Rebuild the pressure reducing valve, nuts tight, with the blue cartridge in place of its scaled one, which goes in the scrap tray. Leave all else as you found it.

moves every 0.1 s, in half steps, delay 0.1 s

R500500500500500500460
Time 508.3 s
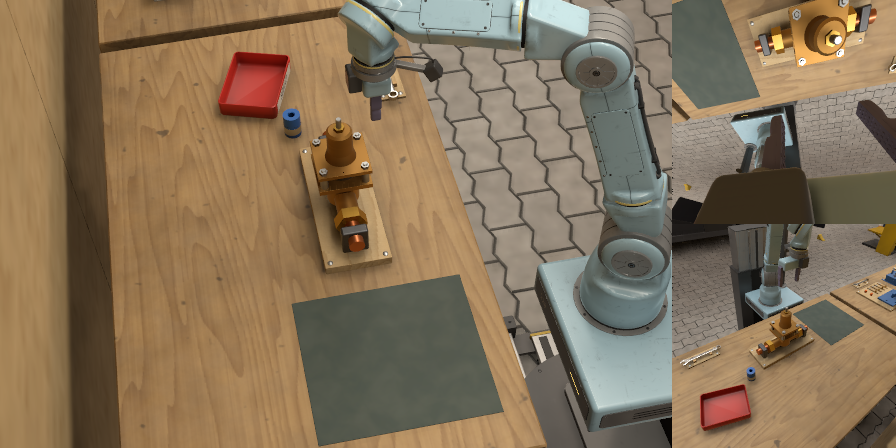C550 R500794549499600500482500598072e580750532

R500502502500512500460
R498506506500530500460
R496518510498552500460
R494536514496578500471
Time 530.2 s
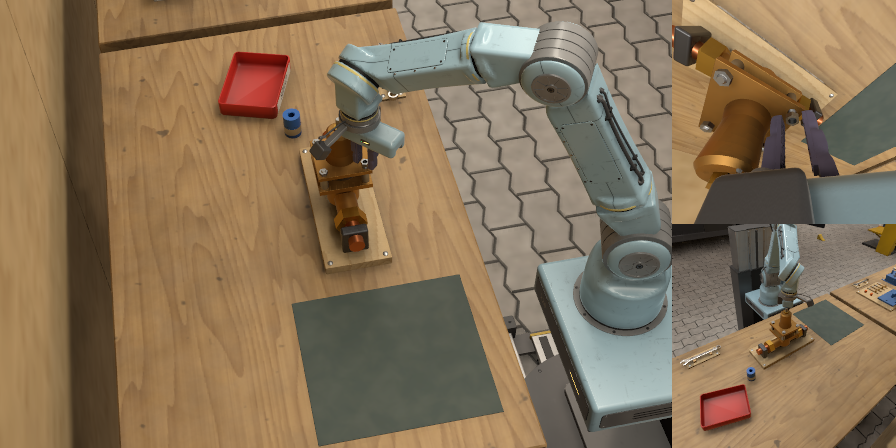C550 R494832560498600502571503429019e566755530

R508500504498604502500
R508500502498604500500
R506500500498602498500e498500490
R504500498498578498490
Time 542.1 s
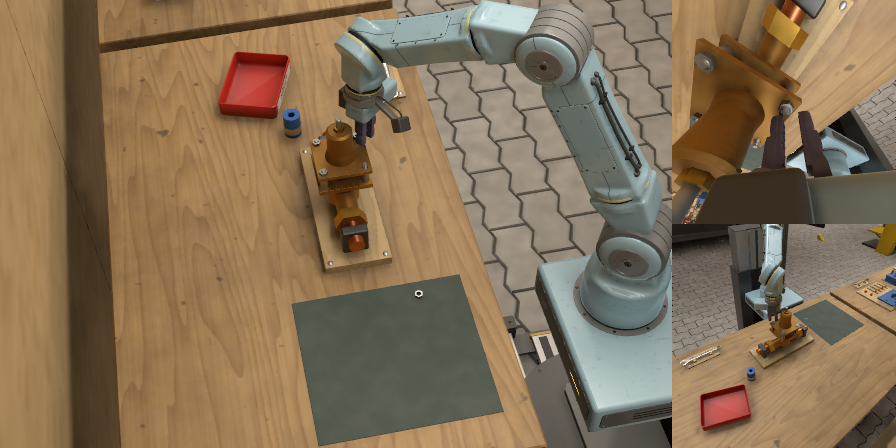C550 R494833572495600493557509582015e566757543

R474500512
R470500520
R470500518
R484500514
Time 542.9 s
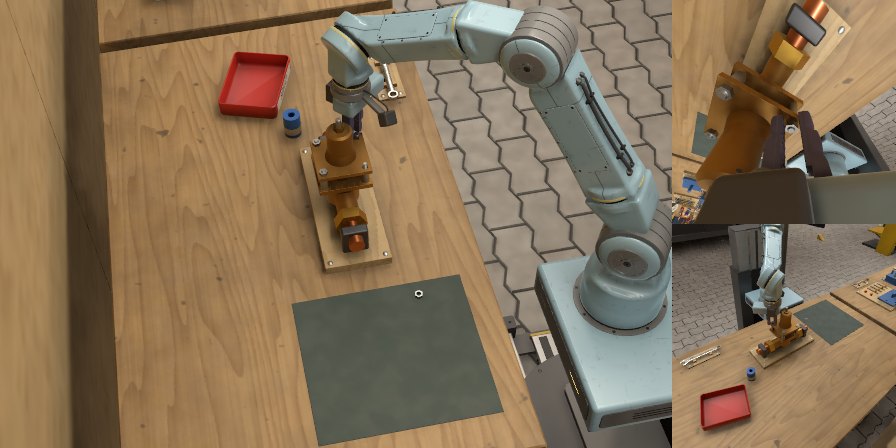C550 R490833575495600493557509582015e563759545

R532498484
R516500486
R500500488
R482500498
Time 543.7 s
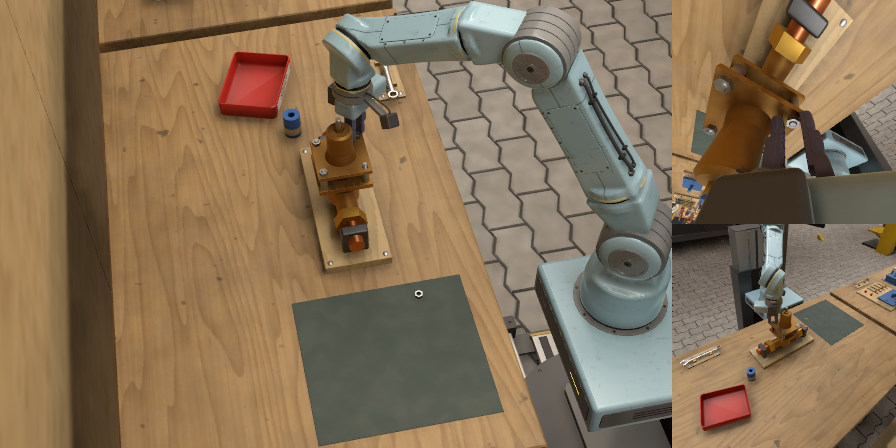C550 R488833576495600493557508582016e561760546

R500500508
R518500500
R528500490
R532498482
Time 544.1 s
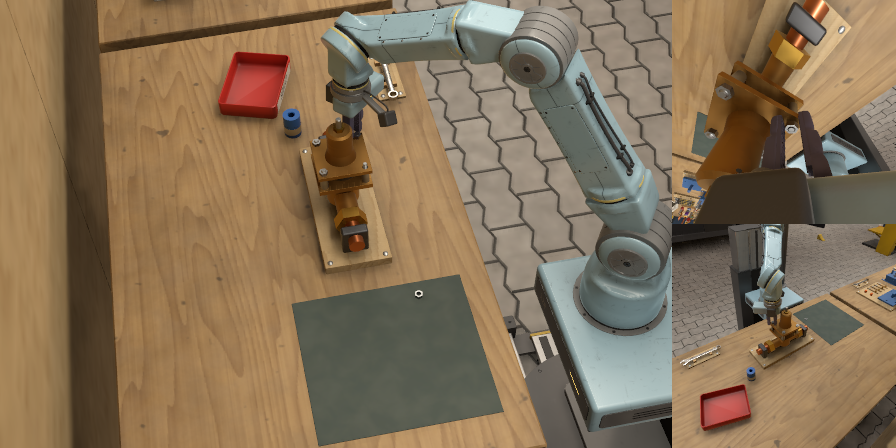C550 R490833575495600493557509582015e563759545

R532498484
R516498486
R498500488
R482500500
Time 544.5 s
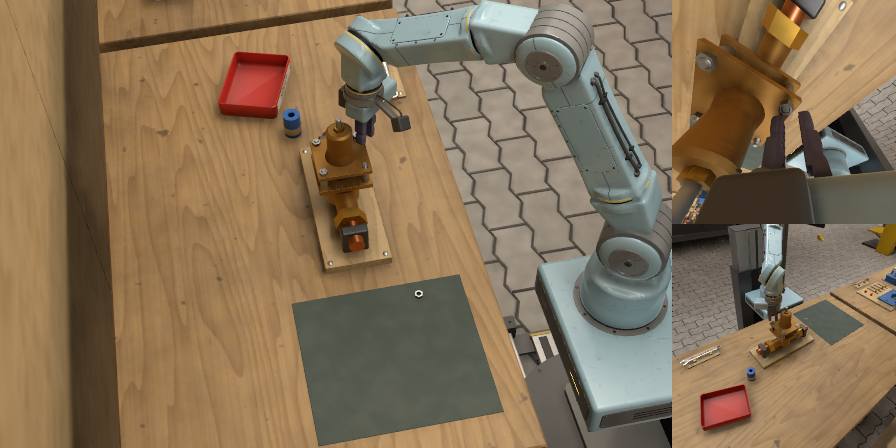C550 R494833572495600493557509582015e566757543

R476500514
R470500520
R468500518
R484500512
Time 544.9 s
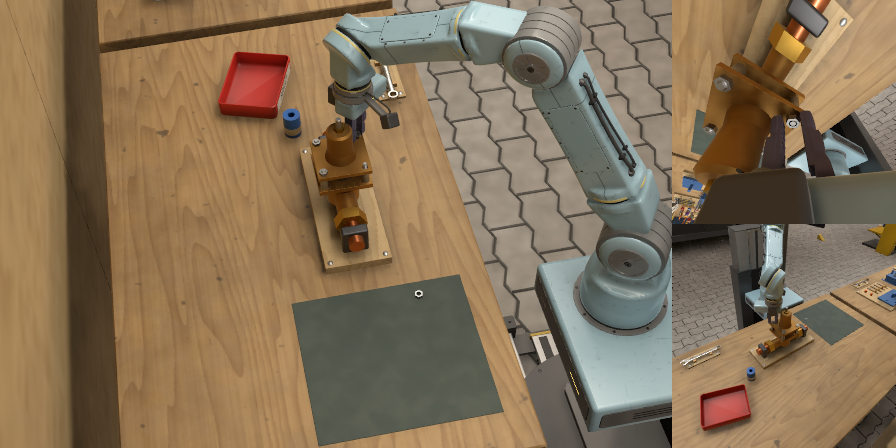C550 R489833576495600493557508582016e561760546

R500500504
R506500500
hold
hold
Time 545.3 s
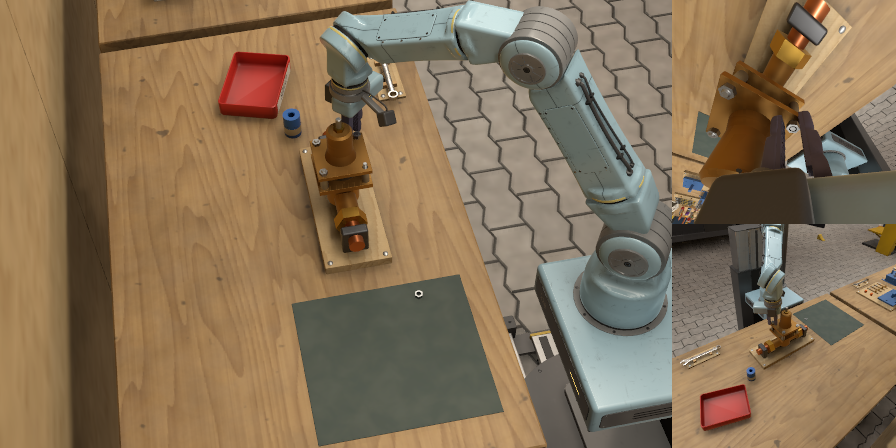C550 R489833576495600493557509582015e562760546

hold
R502500502
R504500502
R512500498
R522500492
R530500486
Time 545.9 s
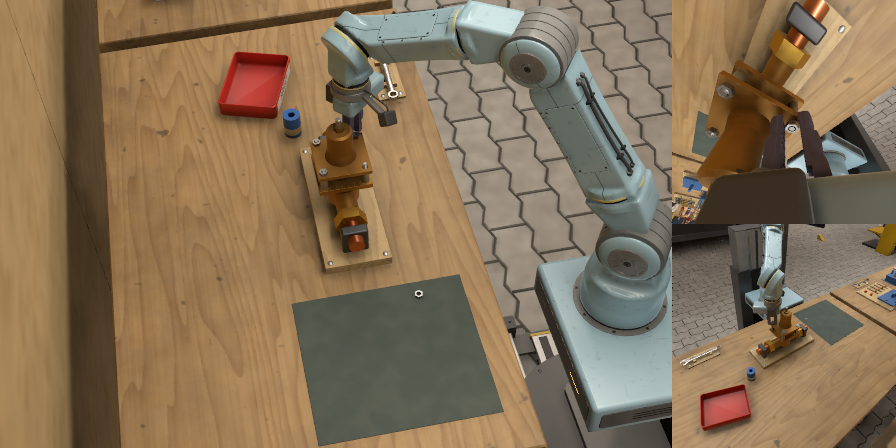C550 R490833576495600493557509582015e564758545

R530500484
R518500486
R498500490
R482500500
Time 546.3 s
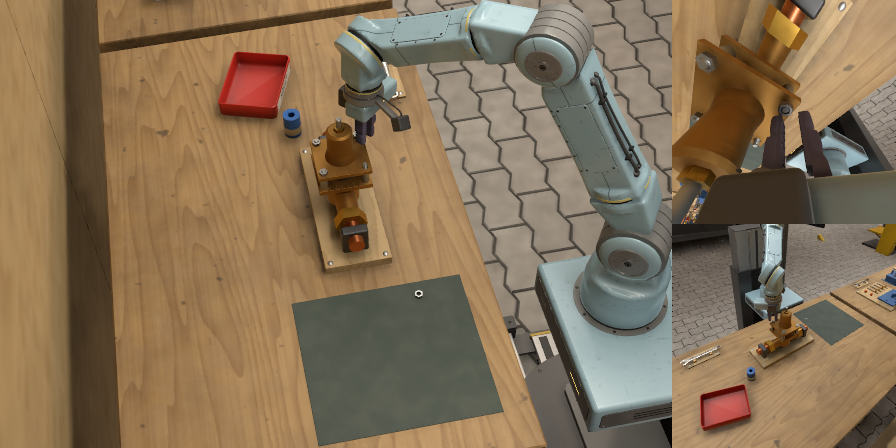C550 R494833573495600493557509582015e566757543

R474500512
R470500520
R468500520
R484500514
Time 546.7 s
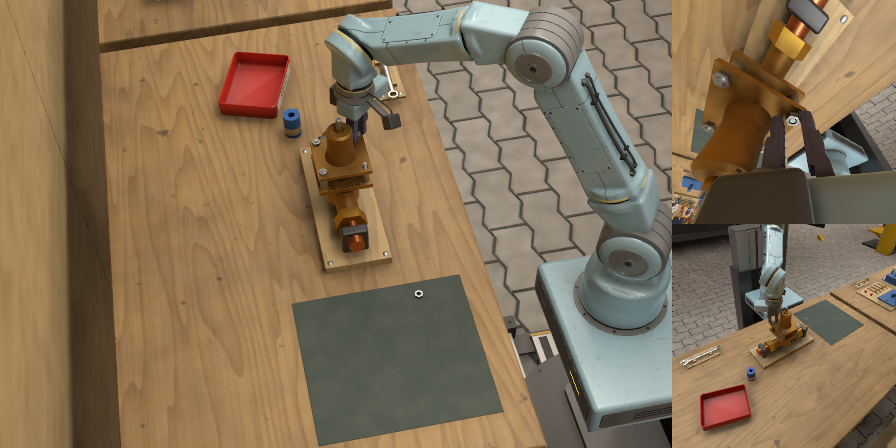C550 R489833576495600493557508582016e561760546

R500500508
R518500500
R526500490
R532500482
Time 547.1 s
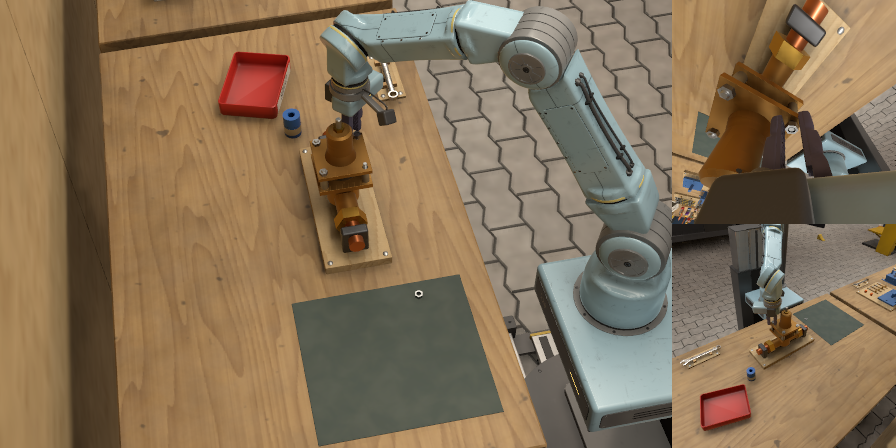C550 R490833576495600493557509582015e563758545

R532500482
R518500484
R498500488
R482500500
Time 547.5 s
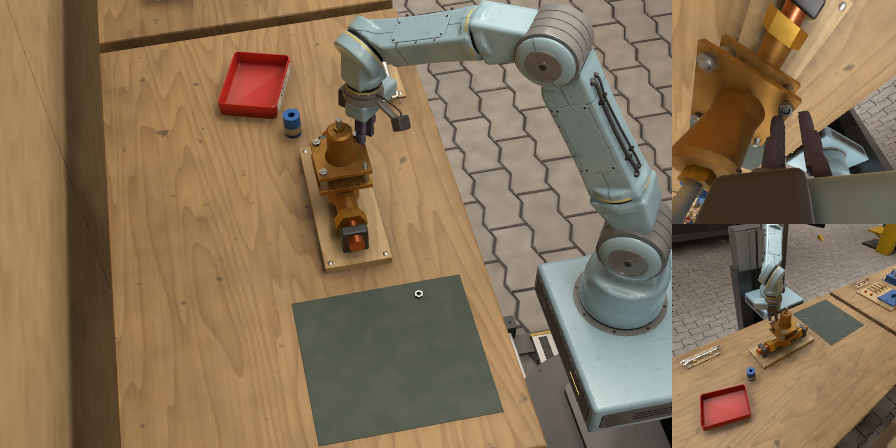C550 R494833572495600493557509582015e566756543

R474498514
R468500522
R468500520
R484500514
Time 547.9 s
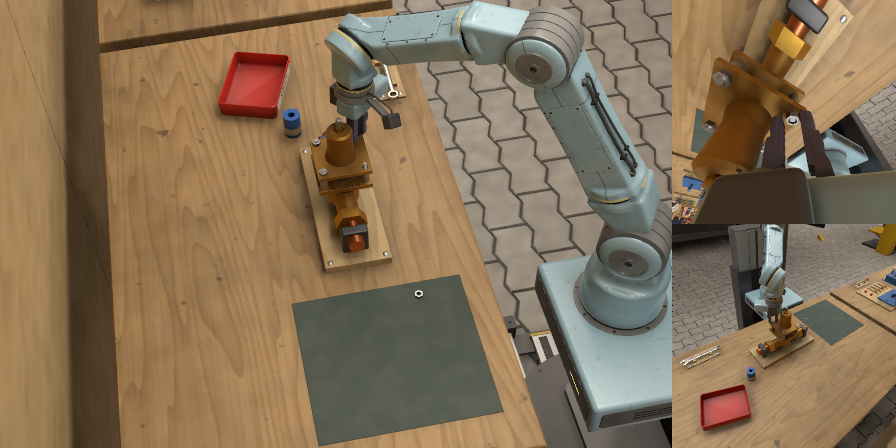C550 R490833575496600493557508582017e563759545

R498500508
R516500500
R528500490
R532500482
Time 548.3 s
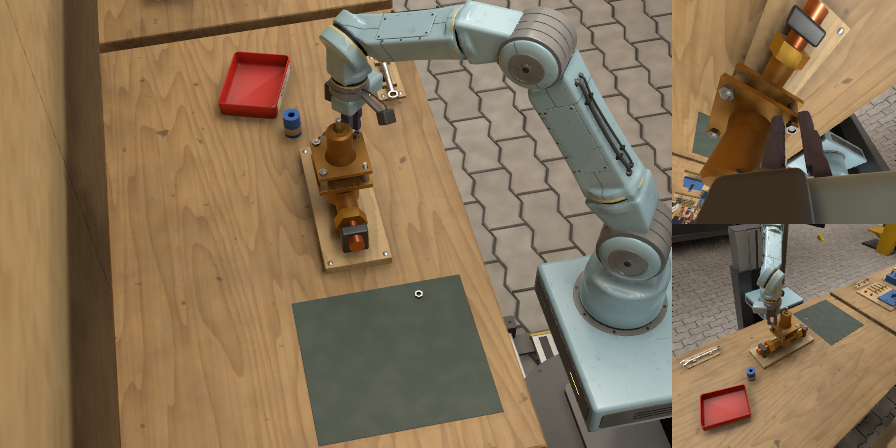C550 R489833577495600493557509582015e562759546

R532498482
R518498486
R500500490
R482500500
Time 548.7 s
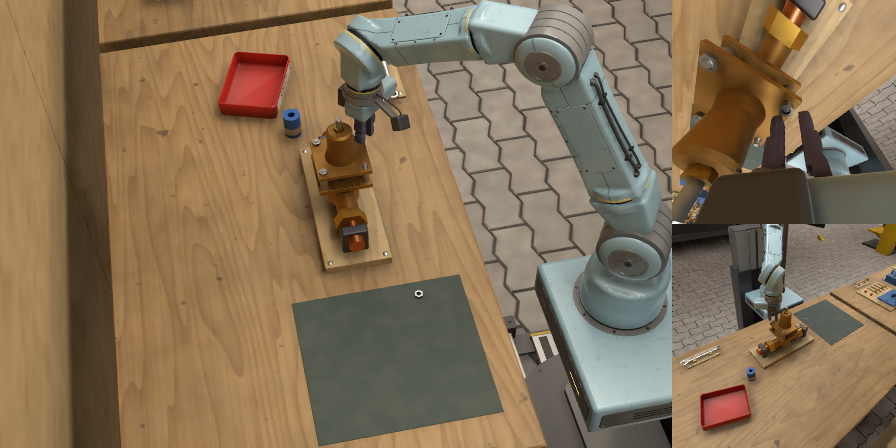C550 R494832573495600493557509582015e566756543

R474500512e480512518
R470500520
R470500518
R484500514
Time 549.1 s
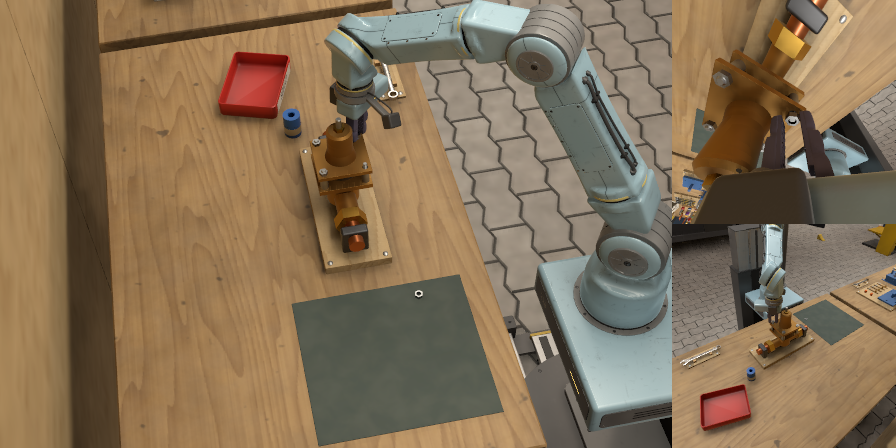C550 R489832576495600493557508582016e562759546

R498500510
R516500500
R528500488
R532500480
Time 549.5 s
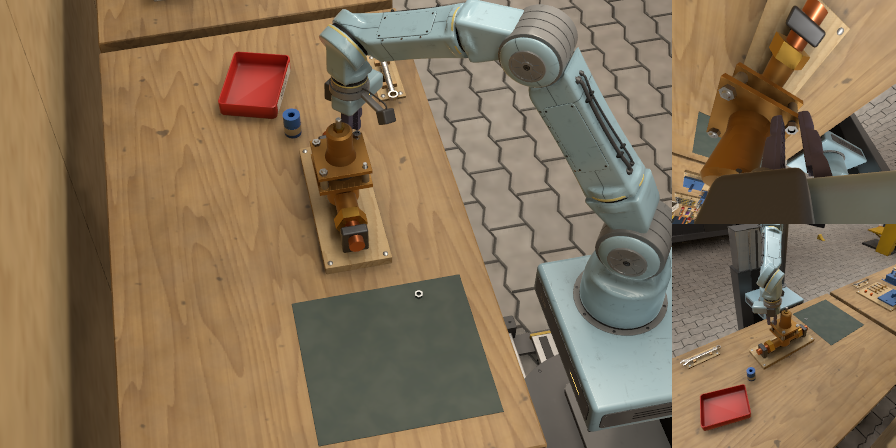C550 R489832577495600493557509582015e562759547

R532500482
R518500486
R498498490
R482500500
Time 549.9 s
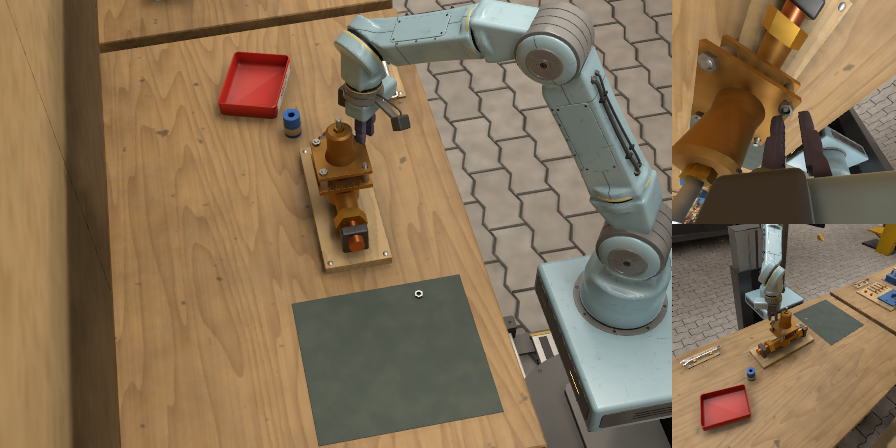C550 R494832573495600493557509582015e567756544

R474500512
R470500520
R468500520
R484500514
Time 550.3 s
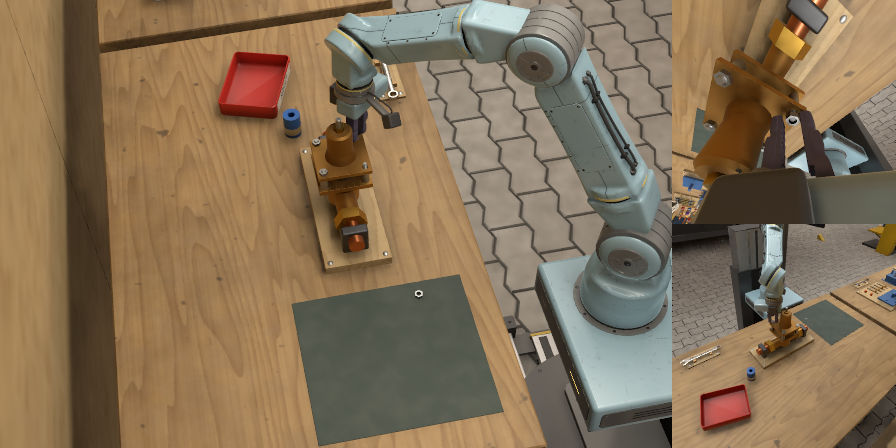C550 R489832576495600493557508582016e562759546

R500500508
R518500500
R526500490
R532500482
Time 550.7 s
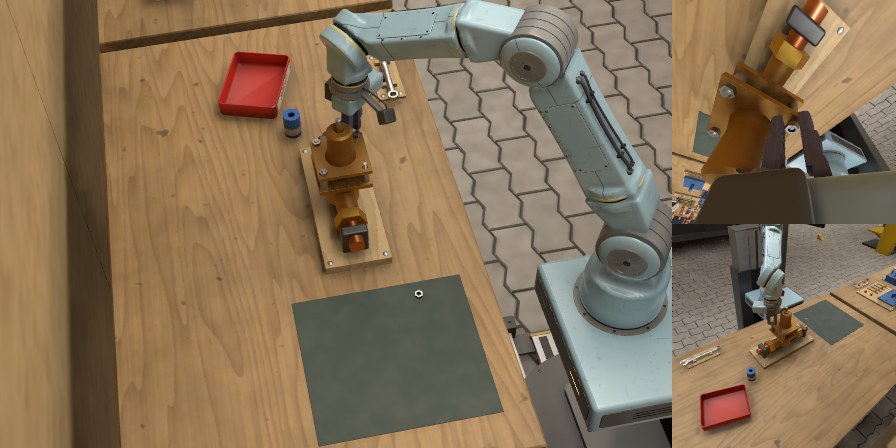C550 R490832576495600493557509582015e564758546

R532500484
R516500490
R500498496
hold
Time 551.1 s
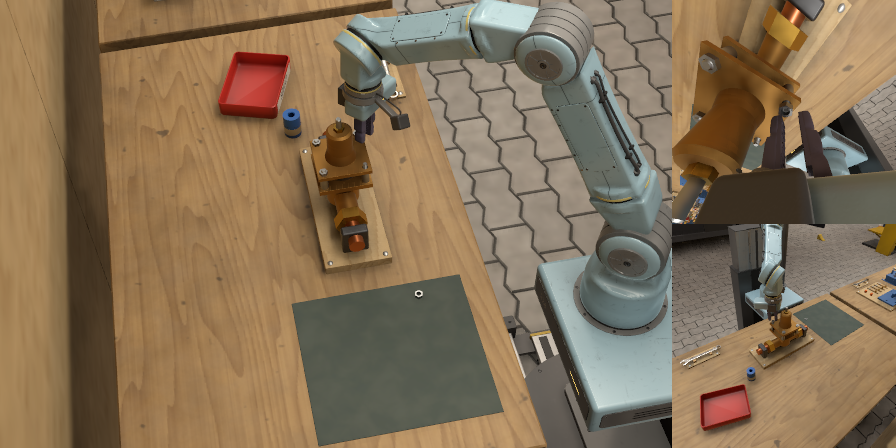C550 R494832573495600493557509582015e567756544

R498500500
hold
hold
R498500496
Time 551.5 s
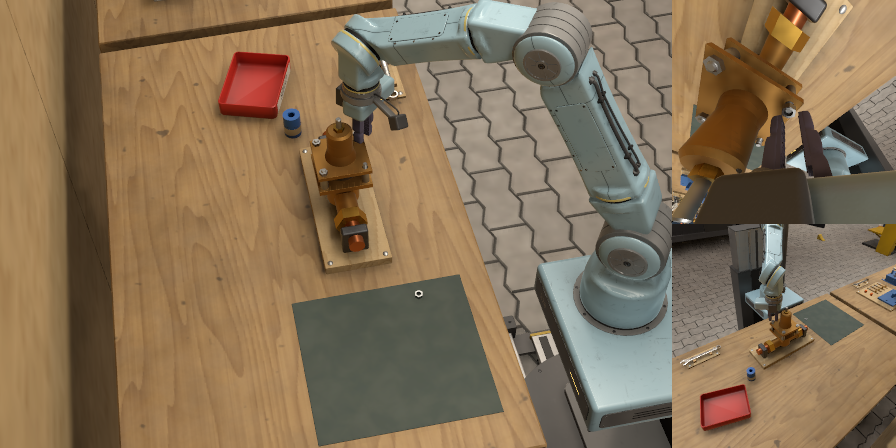C550 R493832573495600493557509582015e566757544

R494500496
R488502502
R480502510
R472500514
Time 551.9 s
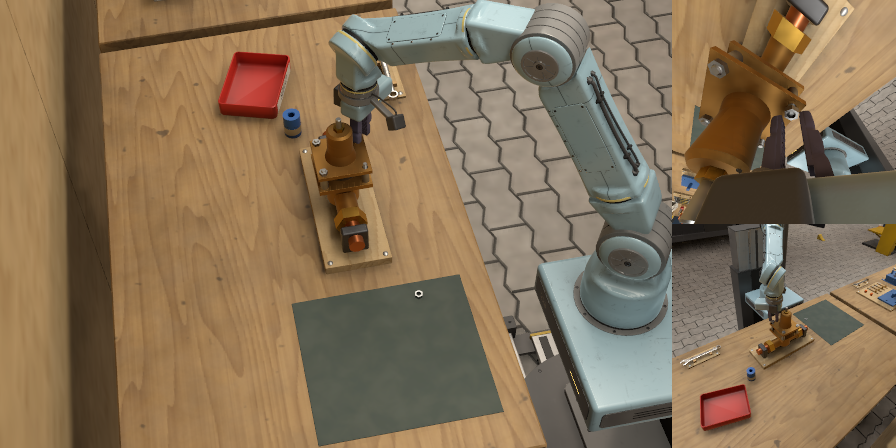C550 R491832574495600493557508582016e564758545

R472500518
R482500514
R498500508
R518498500
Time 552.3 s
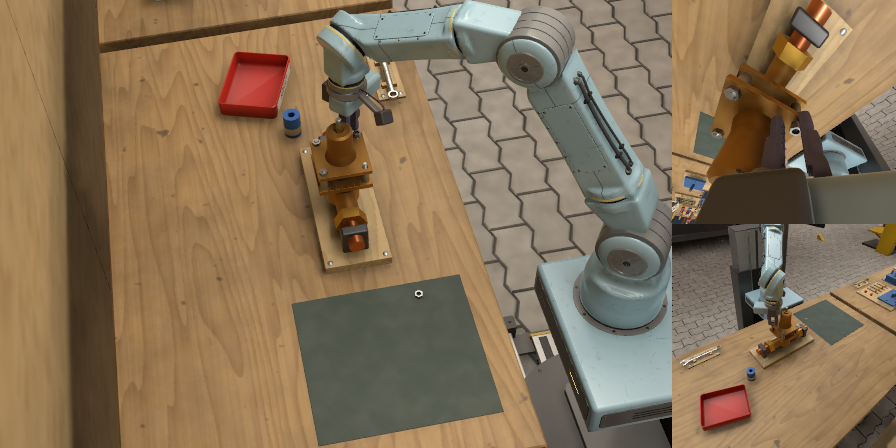C550 R488832577495600493557509582015e561760547

R528500490
R532500482
R532500482
R516500486
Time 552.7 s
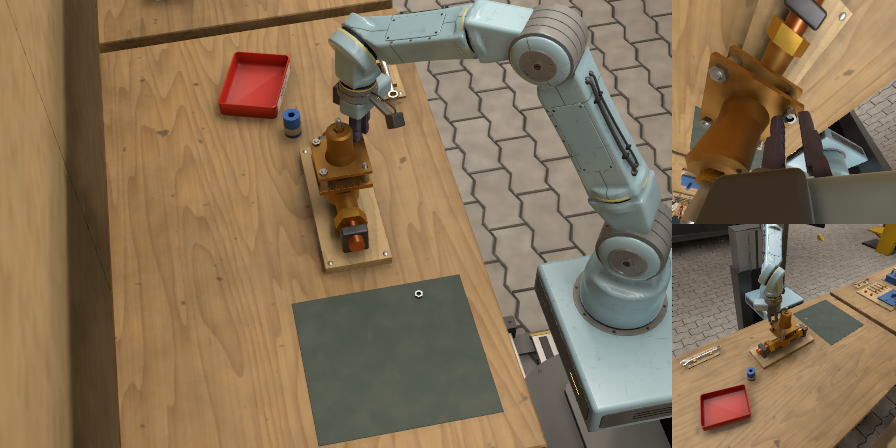C550 R494832574495600493557509582015e567756544

R498498488
R482500500
R474500514
R470500520
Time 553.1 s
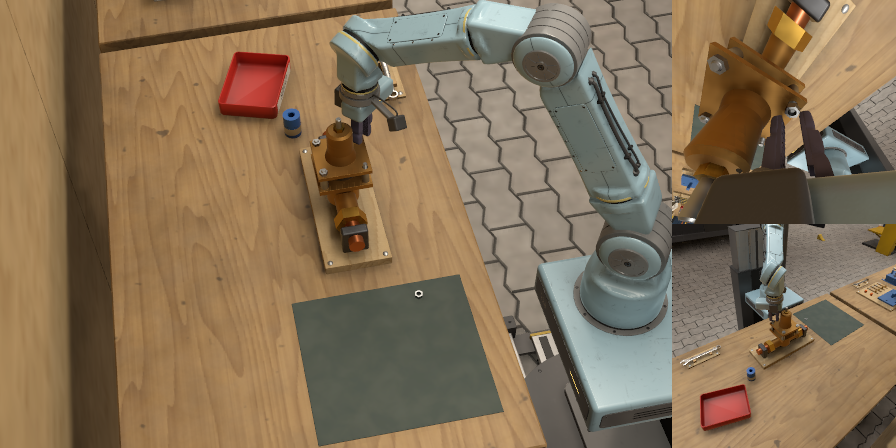C550 R492832574495600493557509582016e565758545

R470500518
R486500510
R500502502
R506500500
